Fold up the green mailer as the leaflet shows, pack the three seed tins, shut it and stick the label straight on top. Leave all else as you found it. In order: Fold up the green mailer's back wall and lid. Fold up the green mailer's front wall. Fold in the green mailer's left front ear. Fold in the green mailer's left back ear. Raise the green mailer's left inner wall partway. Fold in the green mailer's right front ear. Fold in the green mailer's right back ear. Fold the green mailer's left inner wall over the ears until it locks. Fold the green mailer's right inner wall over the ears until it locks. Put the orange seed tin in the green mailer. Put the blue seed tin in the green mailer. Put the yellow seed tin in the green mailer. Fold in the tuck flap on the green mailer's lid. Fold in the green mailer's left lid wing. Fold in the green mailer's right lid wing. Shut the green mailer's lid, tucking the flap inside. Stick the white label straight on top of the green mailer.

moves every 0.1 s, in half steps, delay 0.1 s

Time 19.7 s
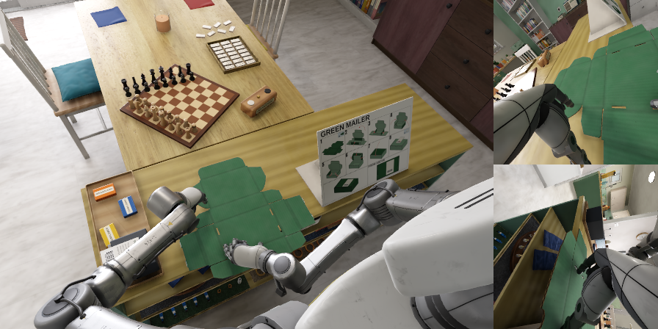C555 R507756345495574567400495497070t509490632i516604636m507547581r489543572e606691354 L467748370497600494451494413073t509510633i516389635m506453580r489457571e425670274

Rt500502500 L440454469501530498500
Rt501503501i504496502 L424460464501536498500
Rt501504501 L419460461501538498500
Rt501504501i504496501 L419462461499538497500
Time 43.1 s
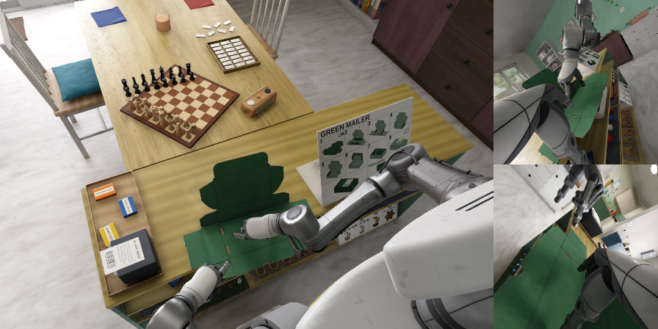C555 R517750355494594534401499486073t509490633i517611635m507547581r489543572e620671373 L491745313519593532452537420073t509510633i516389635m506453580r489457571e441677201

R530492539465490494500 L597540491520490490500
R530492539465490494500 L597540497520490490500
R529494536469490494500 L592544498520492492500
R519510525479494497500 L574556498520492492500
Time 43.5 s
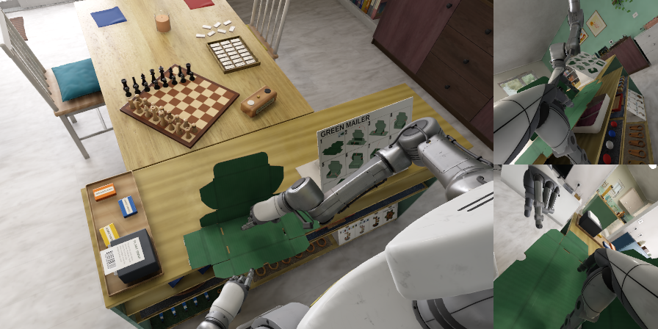C555 R523748362496599510402498479073t509490633i517611635m506547581r489543572e622656383 L510754310523586546462552423073t509510633i516389635m506453580r489457571e467688193

R509530513488498497500 L554570499520494492500
R504534502 L539574503518496491500
R501526498 L531572508518496491500
R501522498 L520562518520498492500
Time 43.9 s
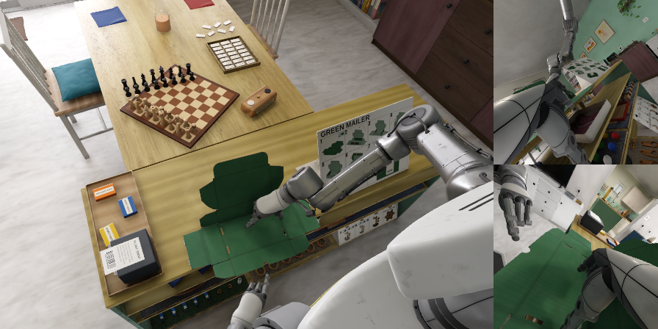C555 R526753366498600500403498476073t509490633i517611635m506547581r489543572e619651386 L523767311526577559469564430073t509510633i516389635m506453580r489457571e482695197

R501520498 L509550522517500493500
R501512498 L500532518512500494500
R503512499 L500516509
R503512499499500502500i500502499 L501506503
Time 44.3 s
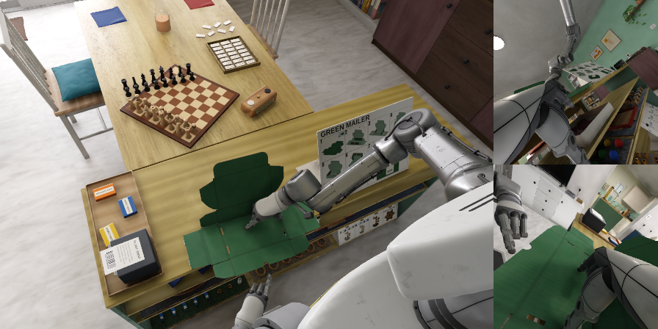C555 R525756365498600500403498476074t509488633i516611635m507547581r489543572e618653385 L526777315529568568474574438073t509510633i516389635m506453580r489457571e485701209

Rt500502501
Rt500503501i500503499
Ri500504499
L500498500
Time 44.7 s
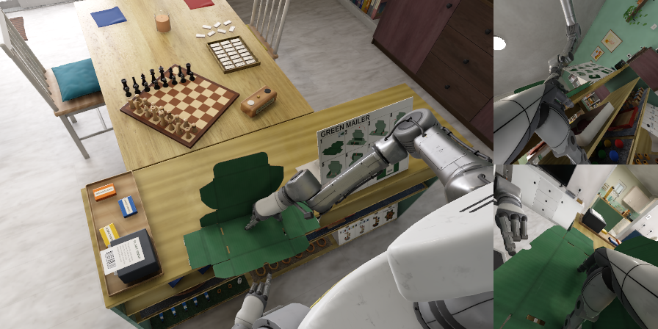C555 R525756365498600500403498476075t508488632i516610635m506547581r489543572e618653385 L526778316529567568474574438073t509510633i516389635m506453580r489457571e485702210

Rt500504501i500504498
L501498512
Rt501504501 L505500531
Ri501503500 L505490536
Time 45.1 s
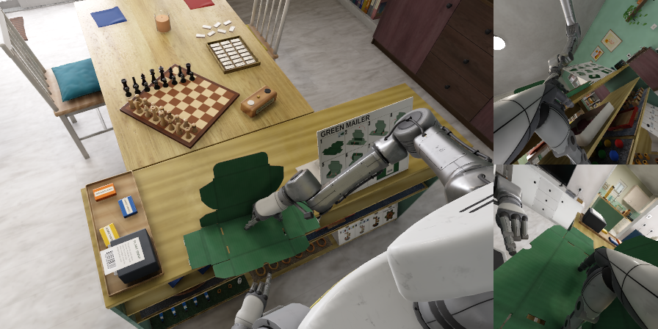C555 R525756365499600500403499476075t509488632i516612634m506547581r489543572e618653385 L526778317529567568474574438073t509510633i516389635m506453580r489457571e485702211

Rt501505502 L503470521
Rt501506502 L501454507
L501448503
L497450507
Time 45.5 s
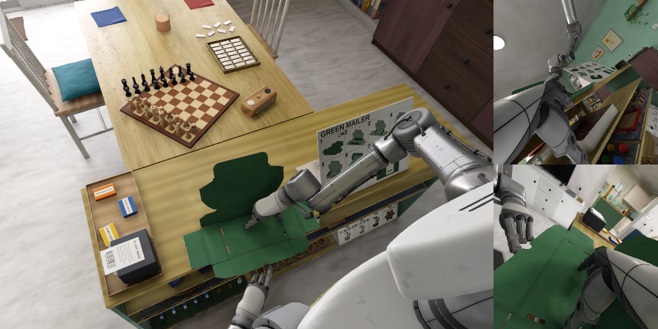C555 R526756366499600500403499476075t509489633i517613634m507547581r489543572e618653385 L527773322529567568474574438073t509510633i516389635m506453580r489457571e485702211

Rt501506502i500501500 L496452513
L492448521495500502500i500495498
L487442523483500507500i499491497
L484440528472500511500i499487496
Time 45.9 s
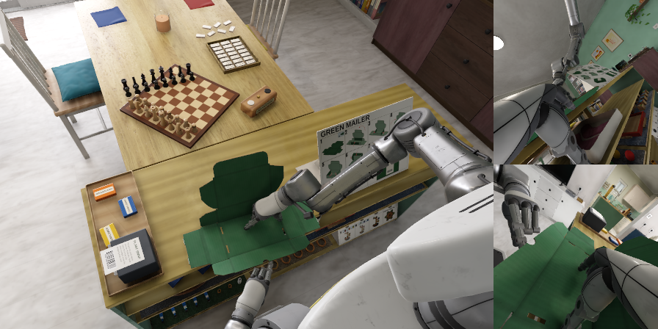C555 R525756366499600500403499476075t509489633i516613634m506547581r489543572e618653385 L526763324529569567473572436069t509510633i517397637m506453580r489457571e484700206

Ri502500500 L482446533469500514500i498485495
L483456541466500515500i498484495
Ri502499500 L482468542466504515500i498485494e491516542
Ri502498500 L482478542466506515500i498485494e479520559
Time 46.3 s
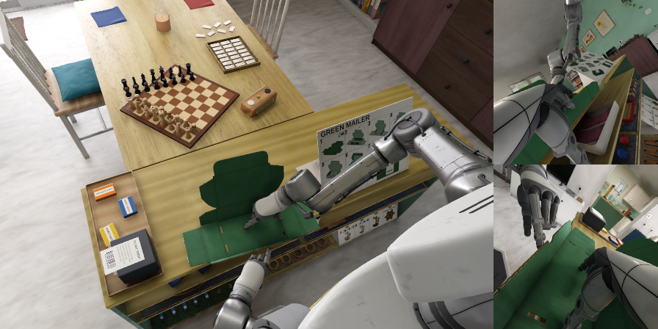C555 R525756366499600501403499476074t509490633i516613634m506547581r489543572e618653385 L522754329521584549466554423071t509510633i517393636m506453580r489457571e483700206

Ri502497501 L482486542466508515500i498487495e466520575
Ri502496502 L485492541468506516500e466518581
Ri502493502 L486500538471504515500
Ri502492503 L496500518485500508500i498494497
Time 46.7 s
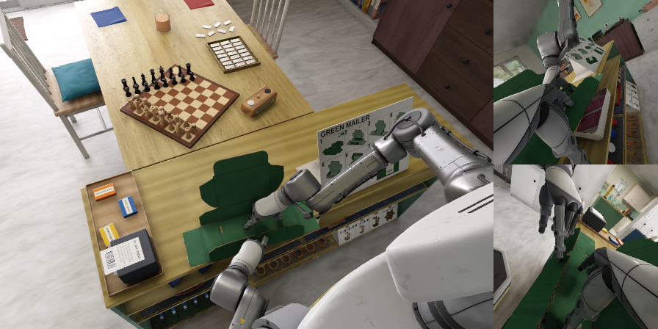C555 R525756366499600501403500476074t509490633i516613633m506547581r489543572e618653385 L519752336515594529458533415075t509510633i517384633m506453580r489457571e477703219

Ri502491503 L507494490506496496500i498495497
Ri502490503 L515494463523494489500i498496498
Rt501506502i502490503 L518500449531494486500i498497499
L516510439526496488500i499500500
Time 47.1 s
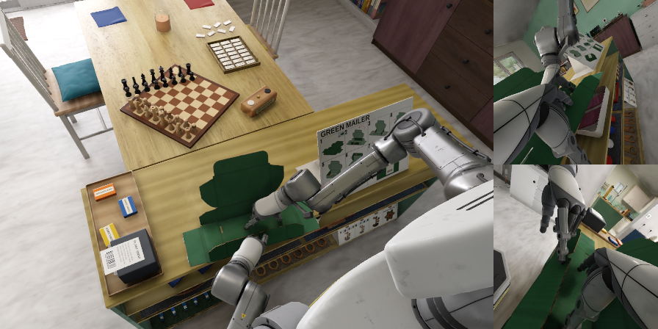C555 R525756366499600500403499476074t509489633i517611635m506547581r489543572e618653385 L519751336514595528459531414076t509510633i516382631m506453580r489457571e478703217

Ri501490502 L510522432515498492500i499503501
Rt501507502 L486522438503504499500i500504501
Ri501491502 L448506451490510506500i501505502
L420490464480514510500
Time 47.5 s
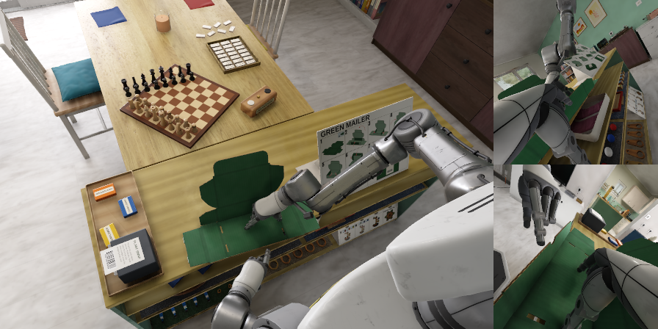C555 R525755366498600500403498476073t509489633i517609635m506547581r489543572e618653385 L520754323518590539461543418076t509510633i515383632m506453580r489457571e479698203

Ri501491502 L409486468476516513500i501503502
L413484469476516513500
Ri501491502 L420484468479514512500
Rt501508502i501491502 L439488475483512507500
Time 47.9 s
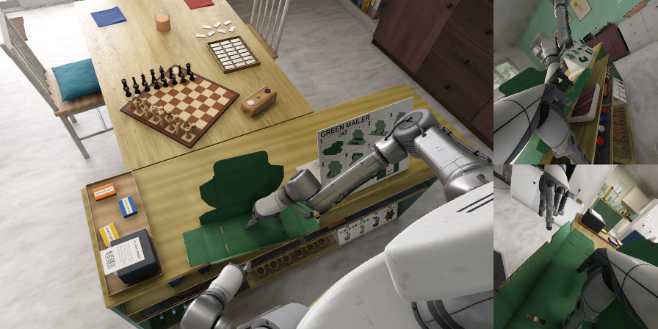C555 R525755366498600500403498476073t509489633i517608635m506547581r489543572e619653385 L502752315514596523449527418074t509510633i516387634m506453580r489457571e453688205

Ri501490502 L462494486491508505500
L485498495495504502500
Rt501509503
hold
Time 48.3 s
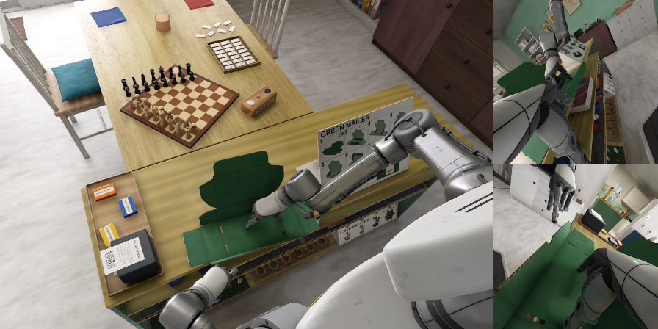C555 R525755366498600500403498476073t509488632i517608635m506547581r489543572e619653385 L493750311511598515444518419074t509510633i516388634m506453580r489457571e440680208

Rt501510503 L502498501
hold
hold
hold
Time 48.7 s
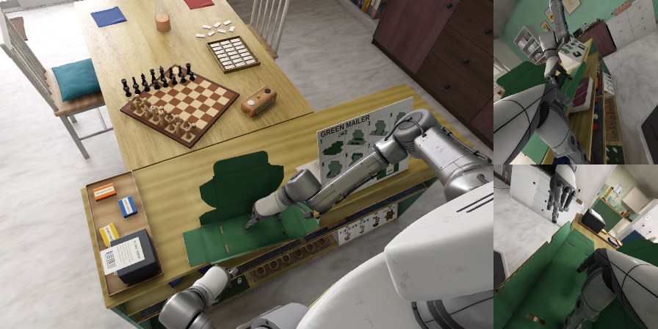C555 R525755366498600500403498476072t509489633i517608635m506547581r489543572e619653385 L493750311511598514444518419074t509510633i516388634m506453580r489457571e440680208

hold
hold
Rt502510503
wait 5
Ri500490502
hold
Rt501510503
hold
hold
Ri501490502
Rt502511503
hold
hold
R495512496500490500500 L480500486492500507500
R486514493500482500500 L459500474482498514500
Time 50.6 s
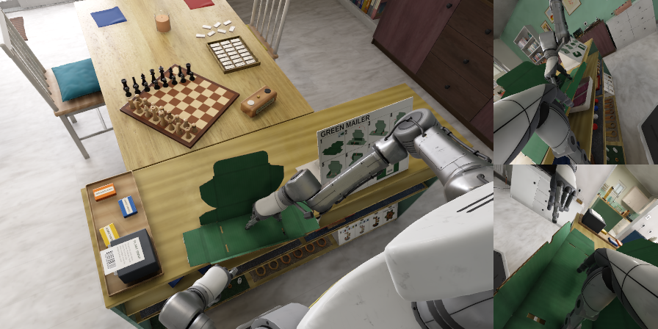C555 R525755366498600500403498476072t509490633i516608635m506547581r489543572e619653385 L493750311511598514444518419074t509510633i516388634m506453580r489457571e440680208

R479514492499480502500 L452500470477498516500
R482516491498482499500 L457500473478498514500
R486516491499486497500t501509502i504499501 L471500482486500511500
R492516494502490496500 L485500490493500505500
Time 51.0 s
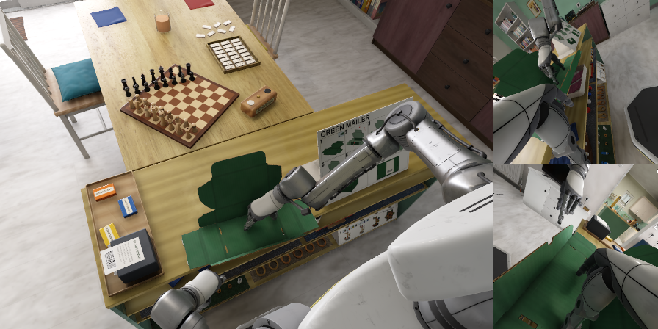C555 R521755365496600499407496464067t509491633i514599637m506547581r489543572e611650388 L483750305500600499444499417073t509510633i516388634m506453580r489457571e434675209

Ri505500500 L495500496
Ri504502500
Ri505504500
Rt501507502
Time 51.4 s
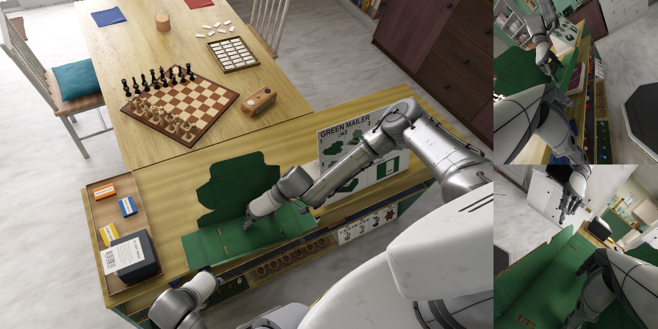C555 R520755365497600500408497462065t509492633i516599637m506547581r489543572e609648388 L482750304498600497444497417073t509510633i516388634m506453580r489457571e433674209

Ri504504500
Rt501506502
Ri503504499
R501516494499498497500t501505501i503505499 L498500499
Ri502505499
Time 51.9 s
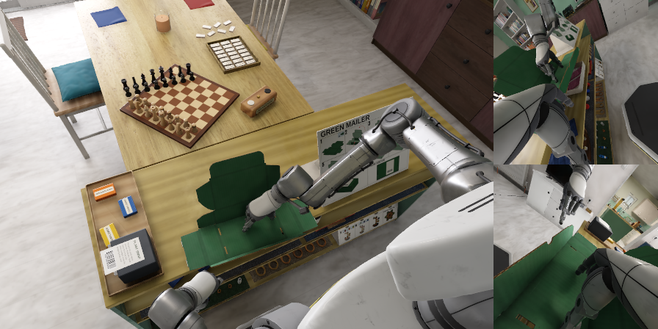C555 R520755365497600500408497462066t509492634i518601637m506547581r489543572e608648388 L482750304498600497444497417073t509510633i516388634m506453580r489457571e433674209

R503516495t501505501
hold
Ri500503500
Rt501505502
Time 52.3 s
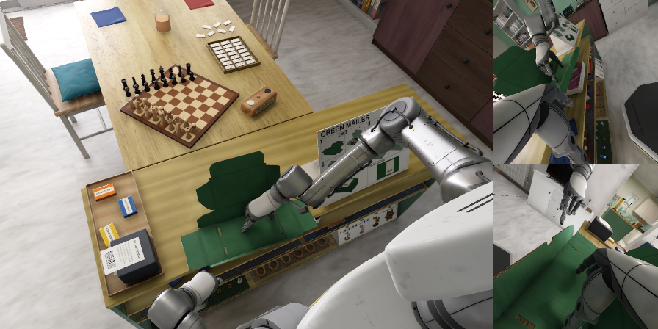C555 R520755365497600499408497461068t509491633i519603636m506547581r489543572e607647389 L481751304499600497444497417073t509510633i516388634m506453580r489457571e433674209

Ri500502499
Ri500503499
Ri499504498
Rt501504501i499504499
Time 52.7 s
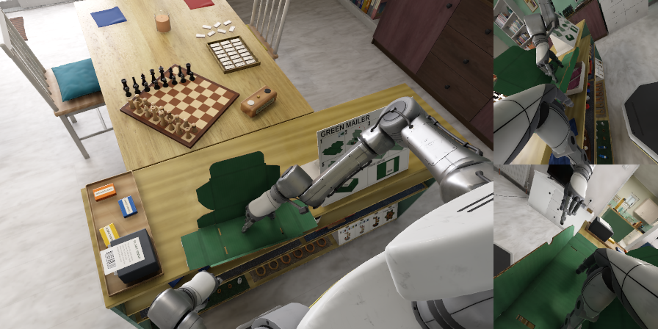C555 R520755365497600499408497461068t509491633i518603636m507547581r489543572e607647389 L481751304499600497444497417073t509510633i516388634m506453580r489457571e433674209

Ri499504499
hold
Ri499502499
Ri499501499
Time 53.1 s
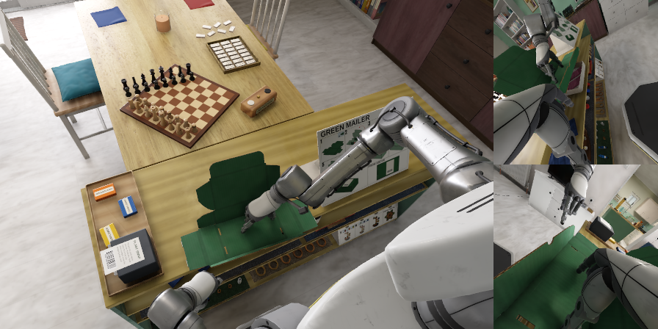C555 R520755365498600500408498461070t509490633i517605636m506547581r489543572e607647389 L481751304499600497444497417073t509510633i516388634m506453580r489457571e433674209

Ri499501500
Ri500499500
Ri500498501
Rt501506501
Rt501506502i499498501
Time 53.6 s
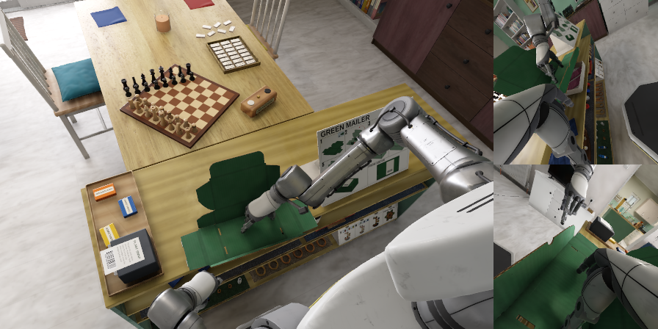C555 R520755364498600499408498461070t509490633i517605636m506547581r489543572e607647389 L481751304499600497444497417073t509510633i516388634m506453580r489457571e433674209

Rt501507502i499497501
hold
hold
Rt501507502i499498500 L494500517500510500500
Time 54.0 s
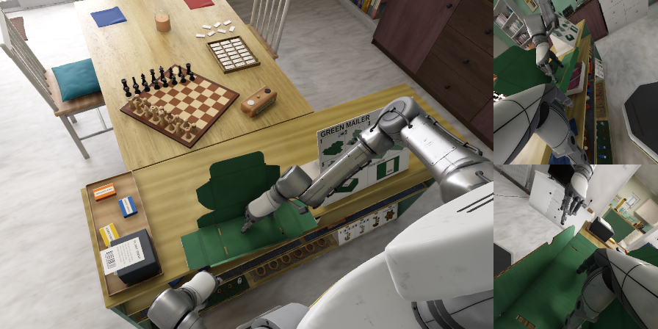C555 R520755364498600499408498460070t509490633i517605636m506547581r489543572e607647389 L481751304499600497444497417073t509510633i516388634m506453580r489457571e433674209

Ri499499500 L486500533500518500500
Ri500500499 L479498548500518500500
Rt501508502 L478496551500516500500
L477496549500516500500
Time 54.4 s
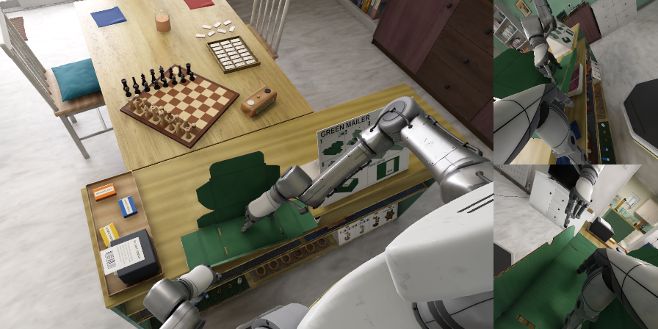C555 R520755364498600499408497460070t509490633i516605636m507547581r489543572e607647389 L479751310498600498436497423073t509510633i516388634m506453580r489457571e427672218

L478496550500516500500
Ri499497501 L484492552500518500500
Ri499495502 L494488555498520499500e477484576
L505488555498522499500
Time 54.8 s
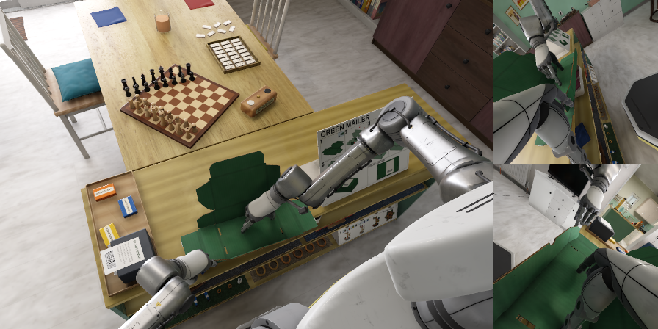C555 R520755364498600500408498461070t509490633i517606635m506547581r489543572e607647389 L475750319498600498428497430073t509510633i517388634m506453580r489457571e420668233

Ri500495501 L513490553500524500500
L521494548500526500500i500498499
Ri500496501 L530498543500524500500i499497499
Rt501509502i500497501 L540500537500522500500
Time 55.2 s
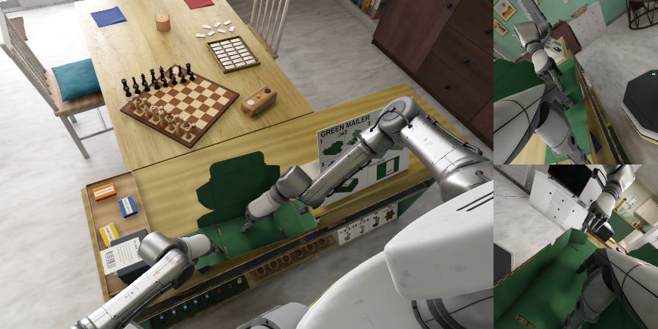C555 R520755364498600499408497461070t509490633i516605636m506547581r489543572e607647389 L476748331497600498416497445073t509510633i517390635m506453580r489457571e418666248

L547502527500522500500
Rt501508502i500497500 L547508509500516500500i500497499
Ri500498500 L540512495500508500500
Rt501507501 L536512486500504500500
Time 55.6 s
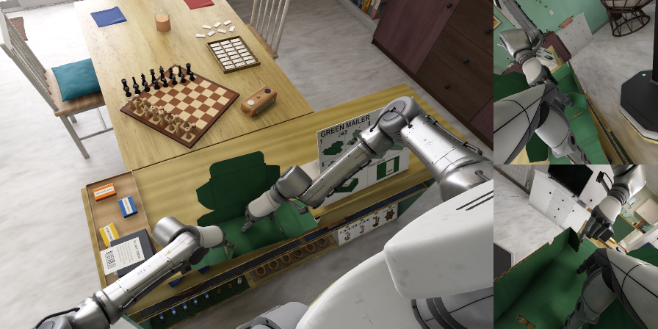C555 R520755364498600499408498461070t509490633i517605636m507547581r489543572e607647389 L485749337497600498409497458074t509510633i516388634m506453580r489457571e420668260

Rt501506501i500498500 L531510486500504500500
L522508491i501499500
Rt501505501
Rt501505501 Li501500500
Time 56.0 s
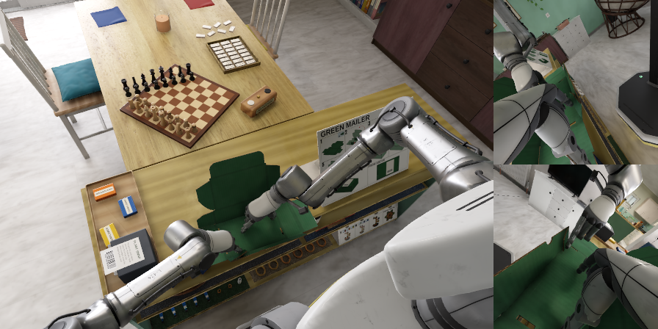C555 R520755364498600499408498461071t509489632i517605636m506547581r489543572e607647389 L491752334497600498408497461074t509510633i516387634m506453580r489457571e423671260

Ri500496501
hold
Ri500495501 Li501500500
Ri500494501
hold
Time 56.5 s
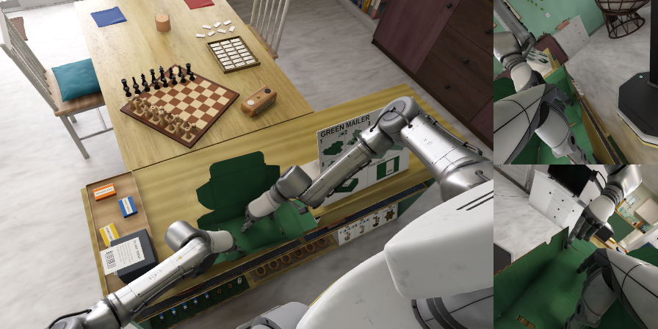C555 R520755364498600499408498461071t509489632i517605636m506547581r489543572e607647389 L491752334497600498408497461074t509510633i516387634m506453580r489457571e423671260

Ri500493501 Li500501500
Ri500493502
Li500502500
Li500503501
Li500505502
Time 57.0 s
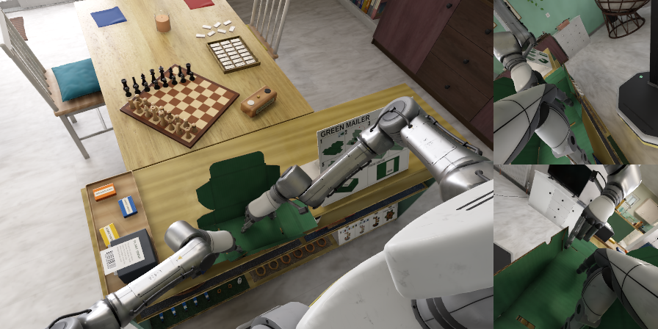C555 R520755364498600499408497461071t509489632i517605636m507547581r489543572e607647389 L491752334497600498408497461074t509510633i516388634m506453580r489457571e423671260

Li501506502
Ri500495501 Li501507502
hold
Ri500496500 Li500504501
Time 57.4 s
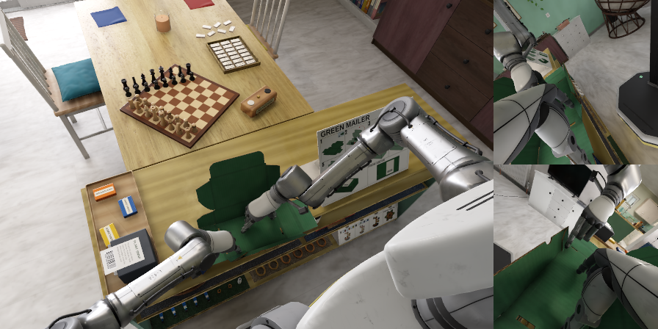C555 R520755364498600499408497461071t509489632i517604636m506547581r489543572e607647389 L491752334497600498408497461071t509510633i516392635m506453580r489457571e423671260

hold
Ri500497500 L494496499500498500500
L469484505500490500500
L445476505500478500500
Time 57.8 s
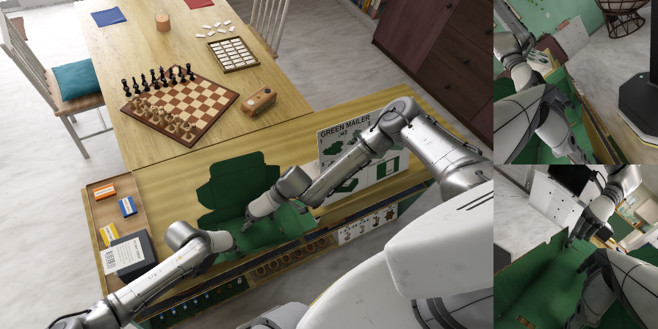C555 R520755364498600499408498461071t509489632i517605636m507547581r489543572e607647389 L491751334497600498408497460069t509510633i516396636m506453580r489457571e423671259

Ri500495501 L434480486500472500500i500497500
L435490469500468500500i500492498
Ri500494501 L440498478500466500500i500492498
Ri500493502 L444504497500464500500
